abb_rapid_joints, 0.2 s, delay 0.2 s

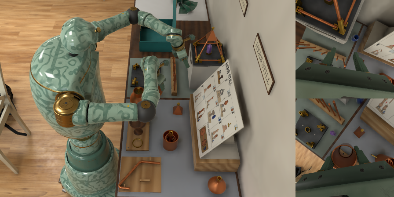R joints 91 1 -90 93 -134 92 17, 424 120 203, 20 23 -95, 77 -64 0, 58. L joints 91 48 -84 95 -141 97 29, 582 277 232, 38 7 -92, 18 -98 0, 54. Torso joints 368. Base. Camera 401 -1010 1400, -2 65 -76, 100 2 -1
T_ROB_R: MoveAbsJ [91.3,0.9,-90.3,93.5,-133.8,91.7,16.8], vmax, fine, tool0;
T_ROB_R: g_MoveTo 58.0;
T_ROB_L: MoveAbsJ [91.1,47.9,-84.2,95.1,-141.2,96.6,29.5], vmax, fine, tool0;
T_ROB_L: g_MoveTo 54.4;
Set_torso [367.8];
Set_base [0.0,0.0,0.0];

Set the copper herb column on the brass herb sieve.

T_ROB_R: MoveAbsJ [99.6,6.1,-84.0,113.3,-130.6,102.3,25.9], vmax, fine, tool0;
T_ROB_R: g_MoveTo 47.7;
T_ROB_L: MoveAbsJ [88.3,32.9,-84.7,78.3,-143.3,92.7,32.4], vmax, fine, tool0;
Set_base [-0.1,0.0,0.0];
